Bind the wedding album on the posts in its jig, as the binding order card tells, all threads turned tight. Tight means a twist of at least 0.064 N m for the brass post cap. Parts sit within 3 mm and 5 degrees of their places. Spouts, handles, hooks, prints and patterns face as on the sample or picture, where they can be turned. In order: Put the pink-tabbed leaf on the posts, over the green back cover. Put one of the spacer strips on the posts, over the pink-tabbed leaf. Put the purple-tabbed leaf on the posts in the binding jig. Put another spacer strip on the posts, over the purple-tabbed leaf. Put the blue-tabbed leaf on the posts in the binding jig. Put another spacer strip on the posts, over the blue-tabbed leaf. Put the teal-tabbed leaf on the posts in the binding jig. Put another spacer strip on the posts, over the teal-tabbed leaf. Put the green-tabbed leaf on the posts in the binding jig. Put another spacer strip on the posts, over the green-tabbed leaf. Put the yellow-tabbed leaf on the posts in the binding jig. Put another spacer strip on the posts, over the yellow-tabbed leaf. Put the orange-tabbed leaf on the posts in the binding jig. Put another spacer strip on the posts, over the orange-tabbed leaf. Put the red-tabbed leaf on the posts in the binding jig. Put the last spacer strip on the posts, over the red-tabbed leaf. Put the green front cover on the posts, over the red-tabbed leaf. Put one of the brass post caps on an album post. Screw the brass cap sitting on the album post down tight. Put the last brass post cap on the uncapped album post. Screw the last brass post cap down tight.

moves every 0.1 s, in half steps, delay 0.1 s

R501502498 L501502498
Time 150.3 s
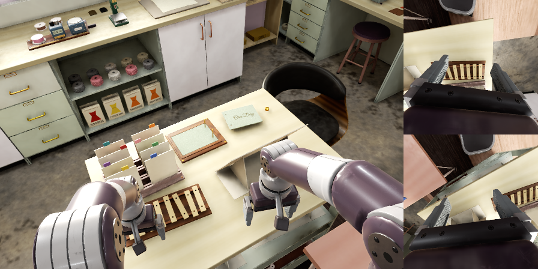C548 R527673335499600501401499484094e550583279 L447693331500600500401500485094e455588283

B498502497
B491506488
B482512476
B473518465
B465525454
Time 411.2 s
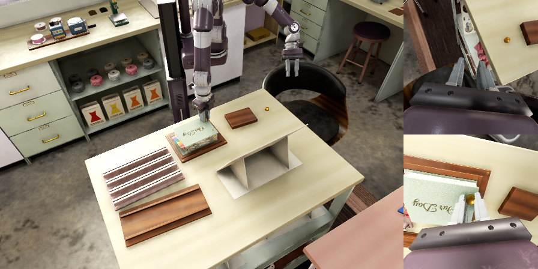C548 R489738490500600500575500566019e494620524 L600730554497574433400500504030e553653628

R498500504502614501500
R498500504501614503500
R500500504501614503500
R501500503499616502500
R499500502500616500500
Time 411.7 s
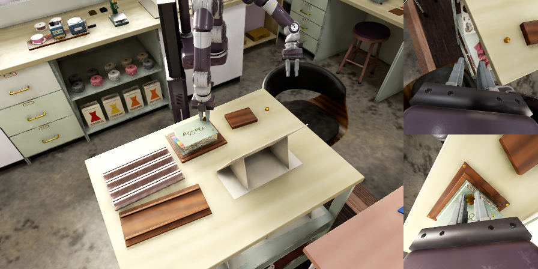C548 R489738490500600500595500469019e494620524 L600730554497574433400500504030e553653628

R499500502502614501500
R499500502501614503500
R501500503501614503500
R501498503499614502500
R501498503500614500500
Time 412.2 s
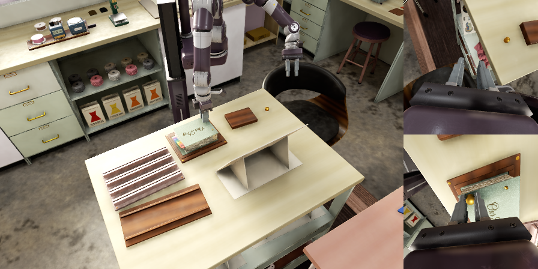C548 R489738490500600500522500402019e494620524 L600730554497574433400500504030e553653628

R501498503502616501500
R502498501502616501500
R500498500501614503500
R500498500499614502500
R500500500499614502500
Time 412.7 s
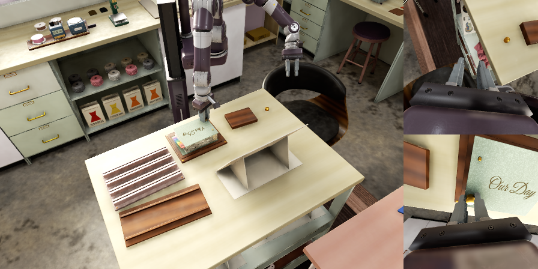C548 R489738491500600500427500431019e495620524 L600730554497574433400500504030e553653628

R500498500500608500500
R500498500500570500500
R499498502499526502500
hold
hold
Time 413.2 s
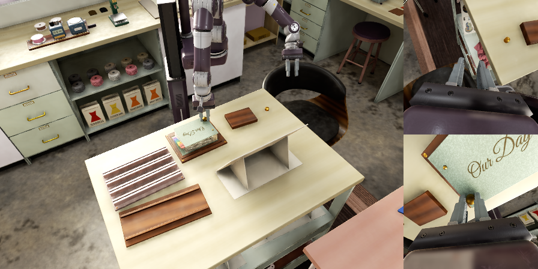C548 R489738490500600500400500497019e494620525 L600730554497574433400500504030e553653628

R499498502500494500515
R499498502500482500500
R497498501500446500500
R497500501500410500500
R499500502498390499500
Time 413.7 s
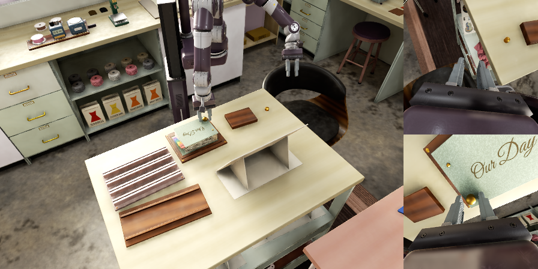C548 R489738490500600500404500470034e494620524 L600730554497574433400500504030e553653628

R499498502499386497500
R499498502501384498500
R499498502500386500500
R499498502500386500500
R499498502501386498500
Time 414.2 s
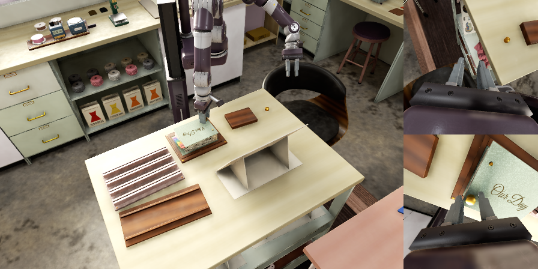C548 R489738490500600500466500406034e495620524 L600730554497574433400500504030e553653628

R499498502501386498500
R498498504499386497500
R498498504499386497500
R499498502501386498500
R499498502500386500500
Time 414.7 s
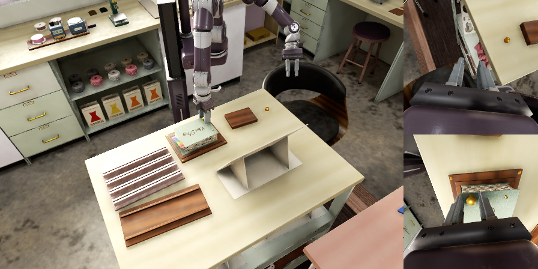C548 R489738491500600500564500423034e494620525 L600730554497574433400500504030e553653628

R499498502500384500500
R499498502501386498500
R499498502501386498500
R499500502499386497500
R499498502499384497500
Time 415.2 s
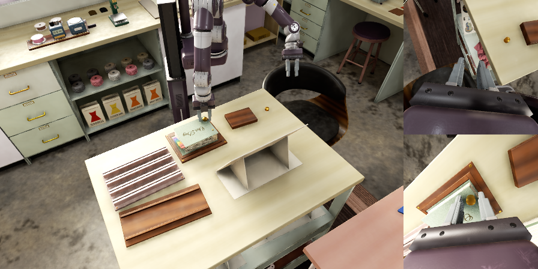C548 R489738490500600501599500515034e495620525 L600730554497574433400500504030e553653628

R499498502500384500500
R499498502500384500500
R499498502498386499500
R499498502499386497500
R498498504501384498500
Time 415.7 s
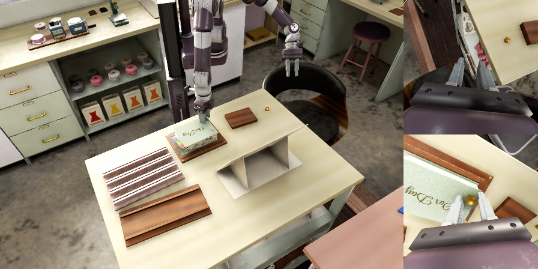C548 R489738490500600500538500593034e495620525 L600730554497574433400500504030e553653628

R497498501500384500500
R497498501498386499500
R499498502499386497500
R499498502501388498500
R499498502500394500500
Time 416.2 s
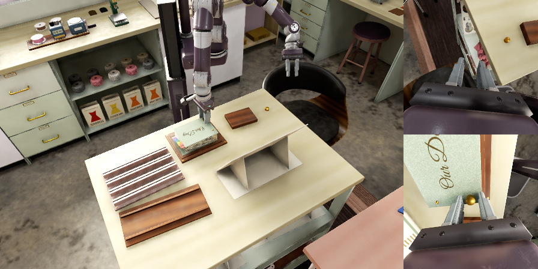C548 R489738490500600500439500580034e494620525 L600730554497574433400500504030e553653628

R499498502498430499500
hold
R499498502500496500500
R499498502500500500500
R499500502500500500466
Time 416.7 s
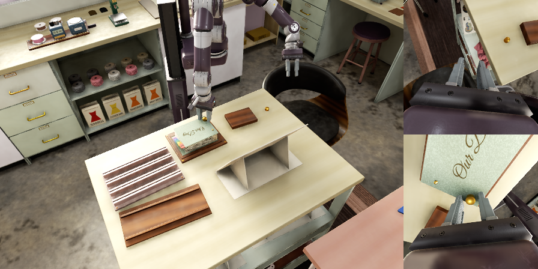C548 R489738490500600500408500540034e495620525 L600730554497574433400500504030e553653628

R499498502500506500500
R499498502500516500500
R499498502500554500500
R499498502500592500500
R499498502499610502500
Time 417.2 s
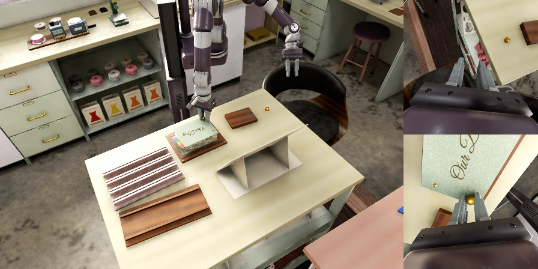C548 R489738490500600500416500555019e495620525 L600730554497574433400500504030e553653628

R499498502501612503500
R498498504502614501500
R498498504500614500500
R498500504501612503500
R499498502502614501500
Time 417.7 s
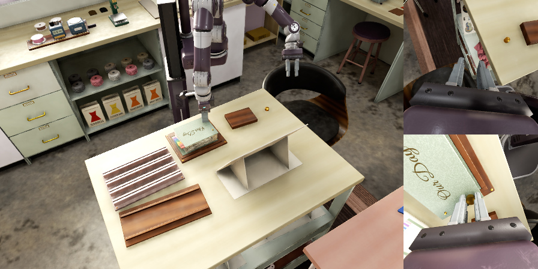C548 R489738490501600500502500600019e494620525 L600730554497574433400500504030e553653628

R499498502502616501500
R499498502502616501500
R499498502500614500500
R499498502500614500500
R499498502502616501500
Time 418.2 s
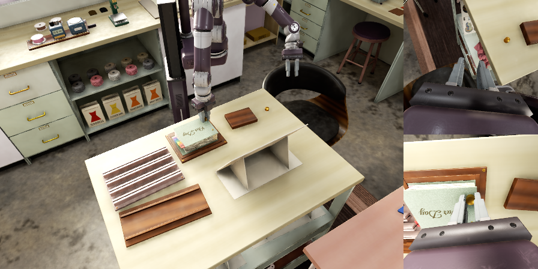C548 R489738490500600500587500549019e495620525 L600730554497574433400500504030e553653628

R499498502501616503500
R499498502499614502500
R499498502499614502500
R499498502499614502500
R499500502501614503500
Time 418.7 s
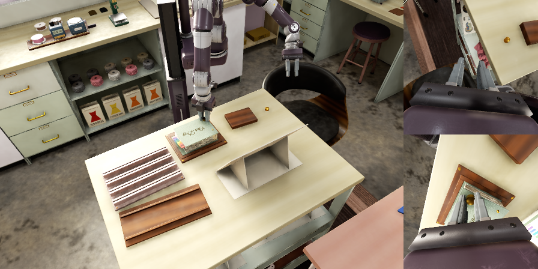C548 R489738490500600500587500450019e494620525 L600730554497574433400500504030e553653628

R499500502502614501500
R499500502500610500500
R499498502499586502500
R499498502500460500500
hold
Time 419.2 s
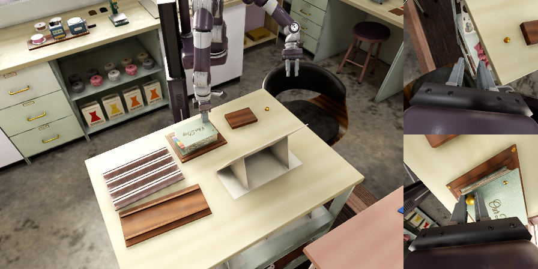C548 R489738490500600500512500401020e495620525 L600730554497574433400500504030e553653628

hold
hold
hold
R499498502500534500500
R499498502500564500500
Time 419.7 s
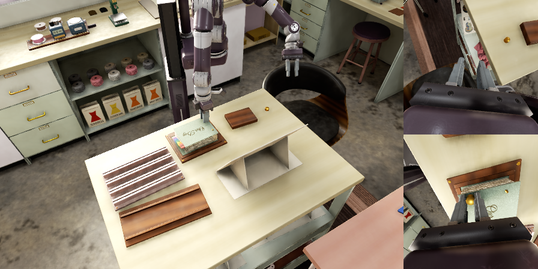C548 R489738490500600500539500408019e495620525 L600730554497574433400500504030e553653628

R499498502500562500500
R499498502500544500500
R499498502500524500500
hold
hold
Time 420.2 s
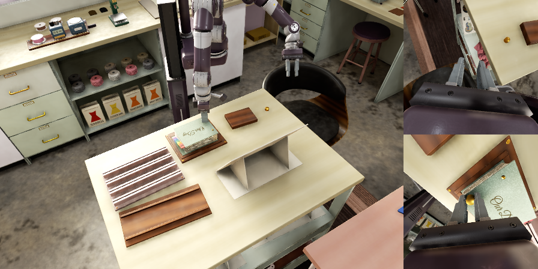C548 R489738490500600500500500400019e494620525 L600730554497574433400500504030e553653628

R499498502500502500521
hold
hold
hold
R499496502
R499478502
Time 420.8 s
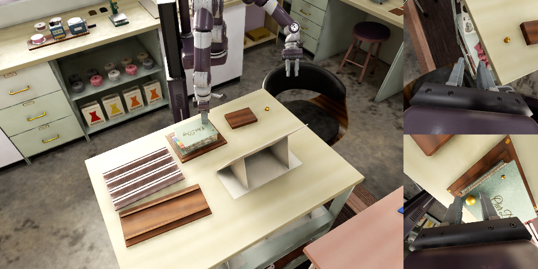C548 R489738490500600500499500400040e495620525 L600730554497574433400500504030e553653628

R503460503500498500500
R519458511500488500500
R539466522501478498500
R557482530501470498500
R567494532501464498500
